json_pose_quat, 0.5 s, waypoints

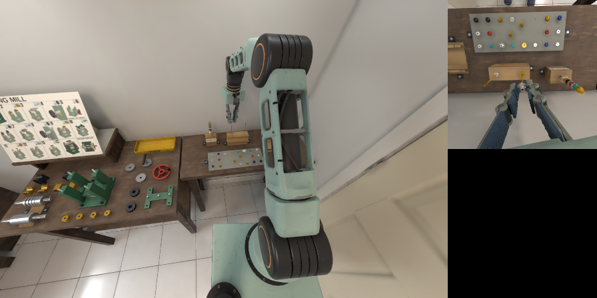R 630 79 192, 0 0 -100, -34 94 0, 18. Base. Camera -5 134 734, 62 -1 -79, -2 -100 0
{"arm": {"position": [0.630, 0.079, 0.192], "rotation": [0.002, -0.174, 0.985, 0.001], "gripper": 0.018}, "base": [0.000, 0.000, 0.000]}

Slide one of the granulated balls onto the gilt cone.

{"arm": {"position": [0.630, 0.079, 0.136], "rotation": [0.003, -0.174, 0.985, 0.000], "gripper": 0.015}}
